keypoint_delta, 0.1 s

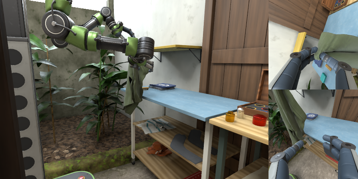R 54 44 902, 33 40 85, 93 0 -36, 51, tips 0 -35 145, 12 34 146, -12 34 147. L -9 -160 1187, 90 38 21, -27 87 -41, 1, tips 0 21 143, 12 4 145, -12 3 145. Base. Camera 1073, 0 18 98, 100 0 0

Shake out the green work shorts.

R508500495493492505502493504t500500500i500500500m500500500 L497498509509479494506485486t500481493i500515491m500516491 B500500500
